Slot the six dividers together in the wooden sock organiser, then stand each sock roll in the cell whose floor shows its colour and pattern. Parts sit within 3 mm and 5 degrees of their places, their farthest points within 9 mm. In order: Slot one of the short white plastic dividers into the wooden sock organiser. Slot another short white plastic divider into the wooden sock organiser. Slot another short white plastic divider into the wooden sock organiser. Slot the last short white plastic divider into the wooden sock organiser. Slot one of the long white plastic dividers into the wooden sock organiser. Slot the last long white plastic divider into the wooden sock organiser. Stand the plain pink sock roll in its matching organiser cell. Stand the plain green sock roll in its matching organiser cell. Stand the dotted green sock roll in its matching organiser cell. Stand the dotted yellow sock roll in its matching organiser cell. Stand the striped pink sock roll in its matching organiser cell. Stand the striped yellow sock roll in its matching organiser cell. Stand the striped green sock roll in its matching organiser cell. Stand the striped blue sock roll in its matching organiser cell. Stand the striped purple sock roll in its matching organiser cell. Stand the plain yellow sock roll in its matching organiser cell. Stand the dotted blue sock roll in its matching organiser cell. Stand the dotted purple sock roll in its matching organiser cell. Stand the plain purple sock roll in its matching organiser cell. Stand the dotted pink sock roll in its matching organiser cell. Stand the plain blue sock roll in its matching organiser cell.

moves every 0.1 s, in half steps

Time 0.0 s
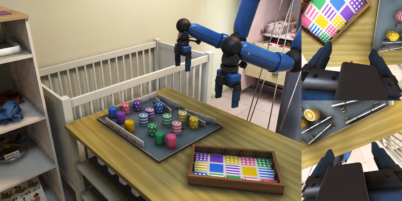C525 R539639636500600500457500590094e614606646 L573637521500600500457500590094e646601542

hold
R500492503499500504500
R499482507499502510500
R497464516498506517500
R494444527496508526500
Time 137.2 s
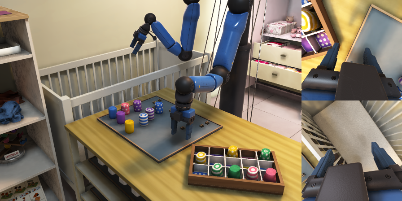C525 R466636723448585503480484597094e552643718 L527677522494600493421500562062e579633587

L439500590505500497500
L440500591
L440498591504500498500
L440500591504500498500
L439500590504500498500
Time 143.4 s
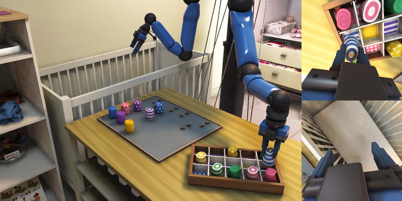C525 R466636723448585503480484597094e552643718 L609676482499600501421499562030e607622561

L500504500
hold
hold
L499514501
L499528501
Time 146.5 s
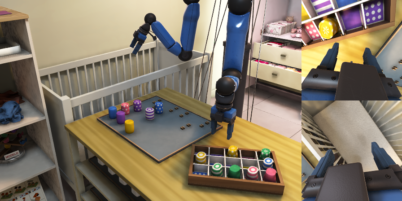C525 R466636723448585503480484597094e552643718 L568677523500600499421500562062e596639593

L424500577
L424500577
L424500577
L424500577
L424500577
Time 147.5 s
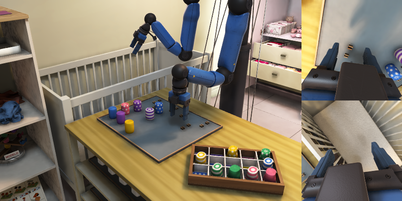C525 R466636723448585503480484597094e552643718 L526677566500600499421500562062e590641609

L422500575
L422500575
L422500575
L424500577
L424500577
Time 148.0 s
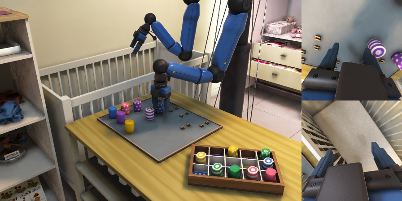C525 R466636723448585503480484597094e552643718 L505677588500600500421500562062e580639611

L425504572
L434508565
L454512545
L473512524
L489508509
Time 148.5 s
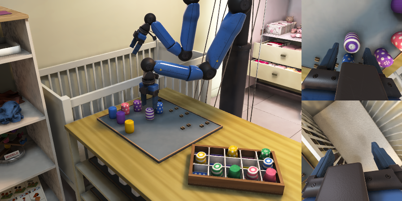C525 R465636723448585503480484597094e552643718 L492680600500600500421500562062e570636614

hold
hold
hold
L500518500
L500538500
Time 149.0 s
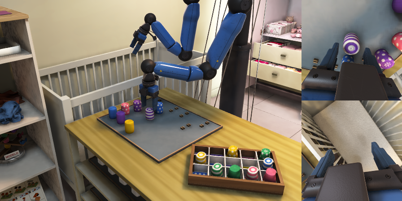C525 R466636723448585503480484597094e552643718 L492683600500600500421500562062e570636614

L500540500
L500532500500500500468
L500518500
L500506500
hold
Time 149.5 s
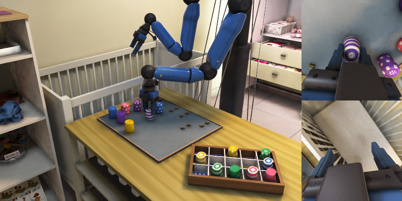C525 R466636723448585503480484597094e552643718 L492689600500600500421500562034e571636614

hold
hold
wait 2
L500486500499500501500
L501468499499500504500
L505444491499500504500
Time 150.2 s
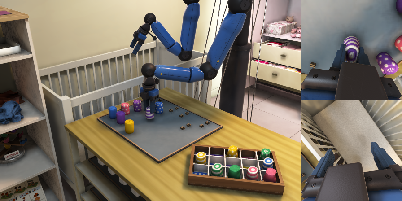C525 R465636723448585503480484597094e552643718 L492685600498600500421499562030e571636614

L513426479499500504500
L529428459497500506500
L546442439497500506500
L557460425497500506500
L560478417496500504500
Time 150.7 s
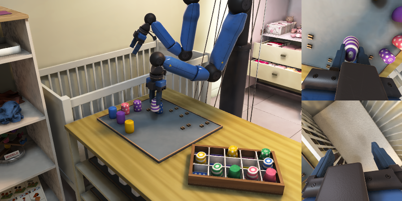C525 R465636723448585503480484597094e552643718 L501668587492600498422495562030e577638611

L563492414496500502500
L563498414496500502500
L563498414496500502500
L565500416496500499500
L565500416494500497500
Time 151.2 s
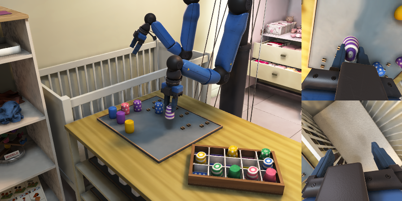C525 R466636723448585503480484597094e552643718 L519667563491599495422496562030e586640607

L566500414
L566500414498500496500
L563500414
L563500414498498496500
L565500416500498494500
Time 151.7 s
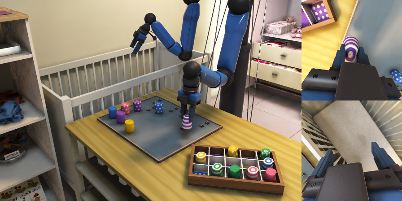C525 R466636723448585503480484597094e552643718 L535667542493600493422498562030e589639600

L566500417500500494500
L565498416503500494500
L563500417503500494500
L565500418504500496500
L565500418504500496500
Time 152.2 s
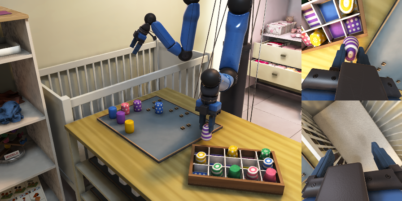C525 R466636723448585503480484597094e552643718 L555668516498600497422500562030e590635586

L563498417504500496500
L563502417503500497500
L563508420503500497500
L557522427501500499500
L546534439
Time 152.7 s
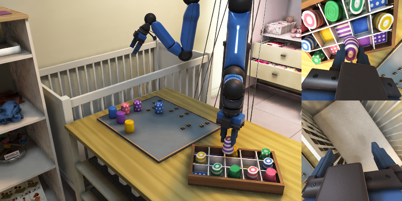C525 R466636723448585503480484597094e552643718 L573670494500600500422500562030e593627569

L528536463
L509528484
L501514496
L500504500
hold
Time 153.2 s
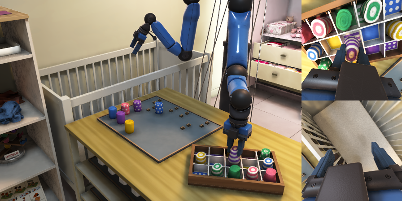C525 R465636723448585503480484597094e552643718 L577676488500600500422500562030e594624566

hold
L500514500
L500528500
L500538500
L500540500
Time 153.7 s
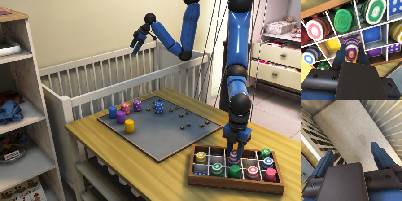C525 R466636723448585503480484597094e552643718 L577682488500600500422500562030e594625566

L501530501
L501518501500500500513
L500508500
L500502500
hold
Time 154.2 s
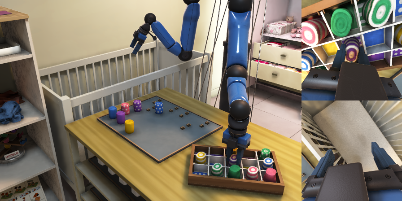C525 R466636723448585503480484597094e552643718 L577687488500600500422500562030e594625566

L500500500
hold
hold
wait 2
L500486500
L499472501
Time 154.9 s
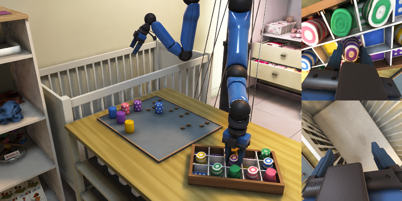C525 R466636723448585503480484597094e552643718 L577686488500600500422500562043e594625566

L496452504
L489440509
L466448526
L439466545499500501519
L424482555
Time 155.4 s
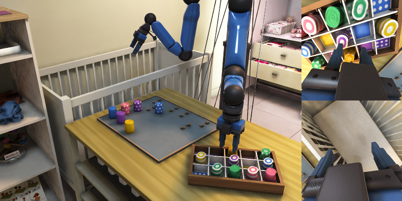C525 R466636723448585503480484597094e552643718 L569673494500600499422500562043e591627570

L417494560499500501500
L417500560497500503500
L417500560497500503500
L417500560497500503500
L417500560
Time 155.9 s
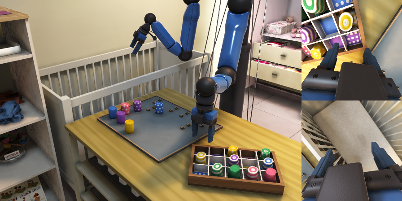C525 R466636723448585503480484597094e552643718 L546672511498600496421501562062e585632581

L417500560499500504500
L417500560
L417500560497500503500
L417500560
L417500560497500503500
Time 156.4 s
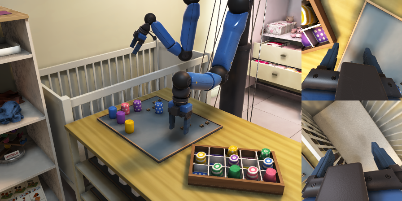C525 R466636723448585503480484597094e552643718 L523673528496600494421500562062e577633589

L417498557497500503500
L417498560497500503500
L417498560
L417500560499502504500
L417500560497500503500
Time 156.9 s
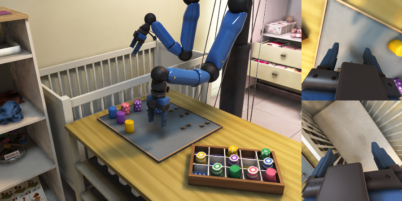C525 R466636723448585503480484597094e552643718 L501672543494599492421501562062e567631594

L418500558497500503500
L418498558497500503500
L417502560497500503500
L418506558
L425514554500500503500
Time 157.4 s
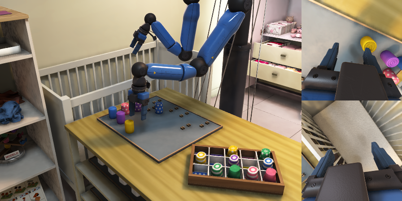C525 R466636723448585503480484597094e552643718 L476673561492599489421501562062e554624599

L437522546499500504500
L461526529
L484524512
L497514503
L500504500
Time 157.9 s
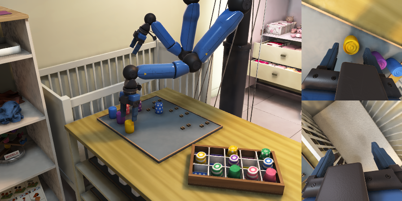C525 R465636723448585503480484597094e552643718 L466679568490599488421500562062e548620601

hold
hold
L500518500
L501538501
L501540501
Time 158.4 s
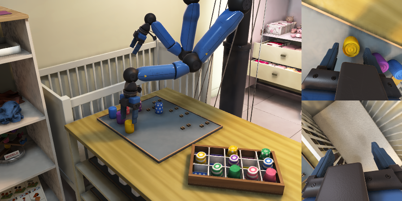C525 R466636723448585503480484597094e552643718 L466684568490599488421500562062e548620601

L500532500500500500468
L500518500
L500506500
hold
hold
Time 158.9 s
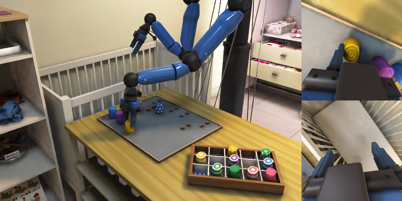C525 R465636723448585503480484597094e552643718 L466689568490599488421500562031e547619601

hold
hold
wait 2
L500484500
L501466499
L511442494
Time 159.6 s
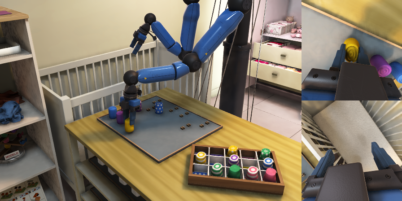C525 R465636723448585503480484597094e552643718 L466685568490599488421500562031e548619601

L523424486
L548428470
L571442453
L585464444
L589480440
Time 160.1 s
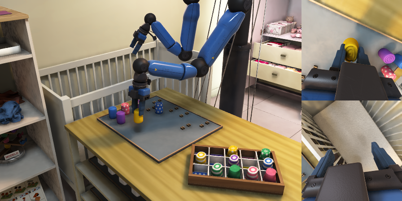C525 R466636723448585503480484597094e552643718 L481668559490599488421499562031e558627598

L591492440500500497500
L593498441
L593500441
L591500440
L591502440
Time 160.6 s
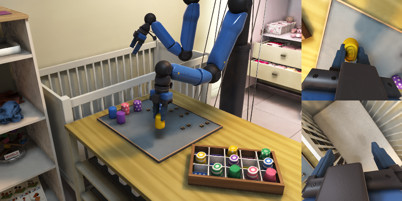C525 R465636723448585503480484597094e552643718 L507667542490599488422500562030e573633595

L590500441
L590500441
L590500441
L591500440
L591500440
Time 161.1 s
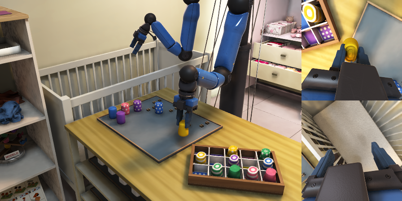C525 R466636723448585503480484597094e552643718 L532667525490599488422500562030e584636591

L590500441
L590500441
L591498440
L590498441
L590500441
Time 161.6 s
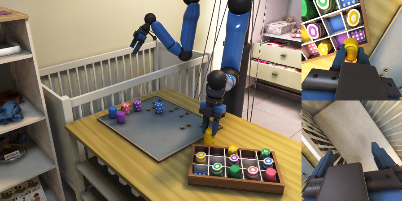C525 R466636723448585503480484597094e552643718 L557667508490599489422500562030e592635585

L591500440
L591498440
L590498441
L589500443
L583504446
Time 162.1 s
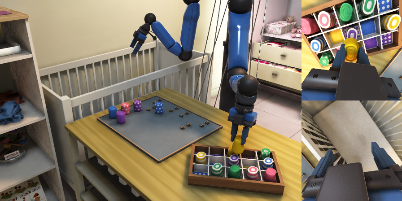C525 R466636723448585503480484597094e552643718 L580667493490599489422499562030e599631574

L561520458
L537534474
L518538489
L504532498
L499518501
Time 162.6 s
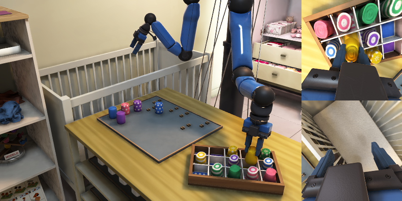C525 R466636723448585503480484597094e552643718 L593675485491599489421500562030e603629571

hold
hold
hold
L500514500
L500528500
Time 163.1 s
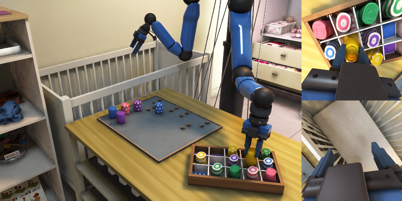C525 R466636723448585503480484597094e552643718 L592677485491599488421500562030e603629571

L501536501
L501538499
L500532500
L500518500500500500513
L500510500
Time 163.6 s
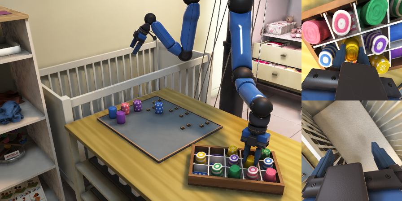C525 R466636723448585503480484597094e552643718 L592686485491599489421500562030e603629571

hold
hold
hold
hold
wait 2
L501486501
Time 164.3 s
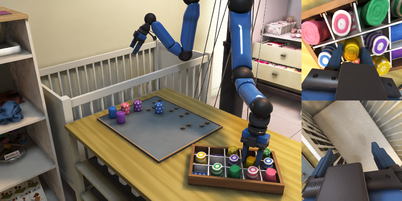C525 R466636723448585503480484597094e552643718 L592687485491599489421500562043e603629571

L500470503
L499454504
L492446512
L475458537
L457478563500500500519
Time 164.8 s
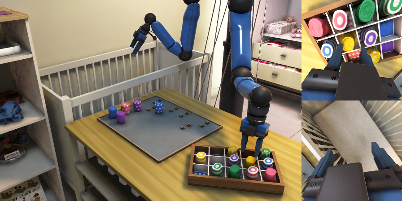C525 R466636723448585503480484597094e552643718 L590675489491599488421500562043e602631574

L445492582
L440498591
L439500593
L439500590
L439502590
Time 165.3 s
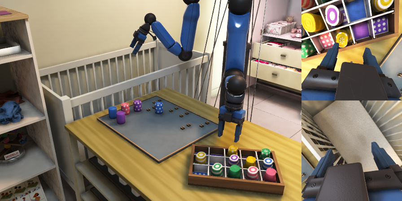C525 R466636723448585503480484597094e552643718 L574674513491599488421501562062e599639594

L439502593
L439500593
L439500590
L437502591
L439502593
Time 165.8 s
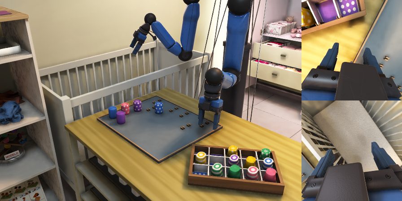C525 R466636723448585503480484597094e552643718 L558674536491599488421501562062e600643611

L440500591
L439500590
L437502591
L437502591
L437500591
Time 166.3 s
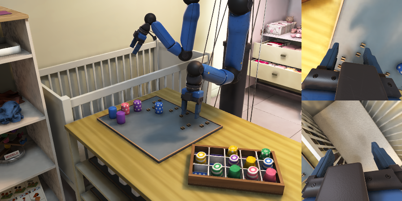C525 R466636723448585503480484597094e552643718 L542674562491599488421501562062e604643619

L437500591
L437500591
L437500591
L437502591
L437502591
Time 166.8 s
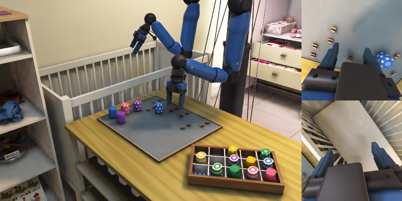C525 R466636723448585503480484597094e552643718 L523674590491599487421501562062e601643619

L436500593
L436504593
L440510586
L445516577
L463520553
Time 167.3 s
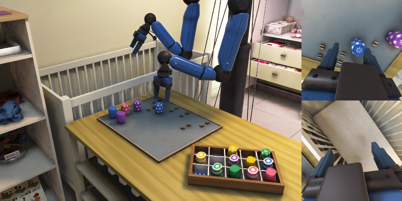C525 R465636723448585503480484597094e552643718 L507677614491599487421501562062e589642621

L480520528
L491514510
hold
hold
hold
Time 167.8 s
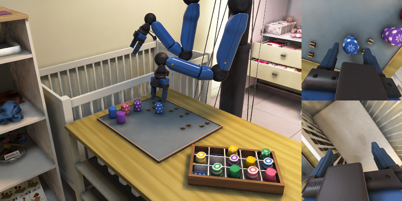C525 R466636723448585503480484597094e552643718 L505680618491599488421500562062e587642621

L501518499
L501536499
L501540499
L501532499500500500468
L501520501
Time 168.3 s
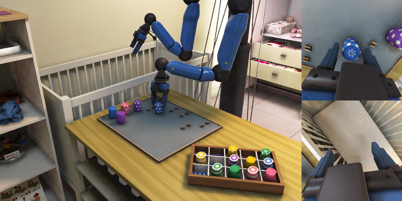C525 R466636723448585503480484597094e552643718 L505687617491599488421501562062e589642621

hold
L500500500
hold
hold
hold
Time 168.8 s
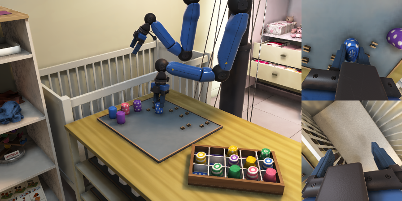C525 R466636723448585503480484597094e552643718 L505688617491599488421500562031e589642621

hold
hold
L500486500
L501470499
L502446491
L506426478
